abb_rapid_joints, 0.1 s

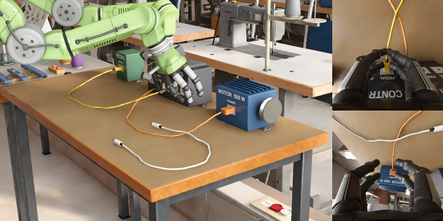R joints 13 -33 53 85 154 90 44, 497 -294 124, 47 -11 -88, -8 98 -16, 34, tips 18 -25 146, 18 25 146, -18 26 147, -18 -25 147. L joints -21 22 22 49 140 116 81, 552 23 59, -3 3 -100, -15 99 4, 0, tips 19 3 147, 18 -7 147, -18 -14 146, -18 11 145. Torso joints 803. Base. Camera -135 -1638 573, 36 88 -31, 92 -39 -3
T_ROB_R: MoveAbsJ [13.1,-33.0,52.9,85.0,153.5,90.4,43.5], vmax, fine, tool0;
T_ROB_R: g_MoveTo 33.5;
T_ROB_R: Set_thumb [18.4,-24.5,146.2];
T_ROB_R: Set_index [18.4,25.0,146.3];
T_ROB_R: Set_middle [-18.4,25.7,146.9];
T_ROB_R: Set_ring [-18.4,-25.3,146.6];
T_ROB_L: MoveAbsJ [-21.0,21.6,21.5,49.3,140.2,115.8,80.9], vmax, fine, tool0;
T_ROB_L: g_MoveTo 0.0;
T_ROB_L: Set_thumb [18.7,3.0,146.9];
T_ROB_L: Set_index [18.4,-6.8,147.2];
T_ROB_L: Set_middle [-18.4,-14.2,145.6];
T_ROB_L: Set_ring [-18.4,11.2,145.1];
Set_torso [802.6];
Set_base [0.0,0.0,0.0];

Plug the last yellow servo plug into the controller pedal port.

T_ROB_R: g_MoveTo 33.4;
T_ROB_R: Set_thumb [18.4,-24.6,146.2];
T_ROB_R: Set_index [18.4,25.2,146.3];
T_ROB_R: Set_middle [-18.4,25.7,147.1];
T_ROB_R: Set_ring [-18.4,-25.3,147.1];
T_ROB_L: MoveAbsJ [-21.0,21.7,21.5,49.3,140.2,115.8,80.9], vmax, fine, tool0;
T_ROB_L: Set_thumb [18.7,5.0,142.9];
T_ROB_L: Set_index [18.4,-0.8,141.2];
T_ROB_L: Set_middle [-18.4,-5.2,141.6];
T_ROB_L: Set_ring [-18.4,4.2,141.1];
Set_base [-0.1,0.0,0.0];
